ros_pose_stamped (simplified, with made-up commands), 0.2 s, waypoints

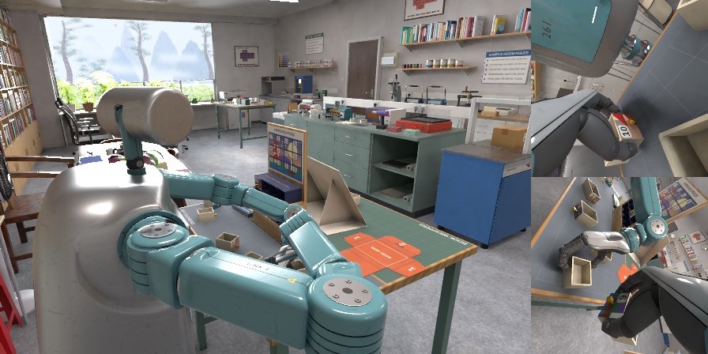R 450 -179 131, 28 -19 -94, 57 82 0, 48, tips 15 15 124, 21 78 125, 4 78 125. L 415 -74 27, 9 -41 -91, 97 22 0, 49, tips 16 -15 124, 21 -79 125, 4 -79 125. Base. Camera 9 -743 628, 44 85 -30, 88 -47 -3
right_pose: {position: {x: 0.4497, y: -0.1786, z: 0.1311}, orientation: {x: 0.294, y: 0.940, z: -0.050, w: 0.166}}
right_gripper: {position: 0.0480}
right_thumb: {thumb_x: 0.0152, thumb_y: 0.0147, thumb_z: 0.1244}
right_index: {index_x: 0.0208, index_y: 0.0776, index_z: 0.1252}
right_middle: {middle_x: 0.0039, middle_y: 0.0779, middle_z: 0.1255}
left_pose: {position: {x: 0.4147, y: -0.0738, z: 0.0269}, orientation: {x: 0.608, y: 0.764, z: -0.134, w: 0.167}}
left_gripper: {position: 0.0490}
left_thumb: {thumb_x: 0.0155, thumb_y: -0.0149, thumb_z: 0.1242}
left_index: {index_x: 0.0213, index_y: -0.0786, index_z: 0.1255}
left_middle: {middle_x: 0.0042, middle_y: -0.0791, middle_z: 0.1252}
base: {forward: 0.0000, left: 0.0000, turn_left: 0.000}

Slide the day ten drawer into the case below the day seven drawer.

right_pose: {position: {x: 0.4506, y: -0.1789, z: 0.1307}, orientation: {x: 0.294, y: 0.940, z: -0.050, w: 0.166}}
right_gripper: {position: 0.0342}
right_thumb: {thumb_x: 0.0166, thumb_y: 0.0347, thumb_z: 0.1213}
right_index: {index_x: 0.0211, index_y: 0.0654, index_z: 0.1235}
right_middle: {middle_x: 0.0036, middle_y: 0.0700, middle_z: 0.1237}
left_pose: {position: {x: 0.4194, y: -0.0650, z: 0.0669}, orientation: {x: 0.605, y: 0.766, z: -0.134, w: 0.171}}
left_gripper: {position: 0.0340}
left_thumb: {thumb_x: 0.0166, thumb_y: -0.0335, thumb_z: 0.1213}
left_index: {index_x: 0.0203, index_y: -0.0651, index_z: 0.1234}
left_middle: {middle_x: 0.0043, middle_y: -0.0711, middle_z: 0.1242}
base: {forward: 0.0001, left: 0.0003, turn_left: 0.000}
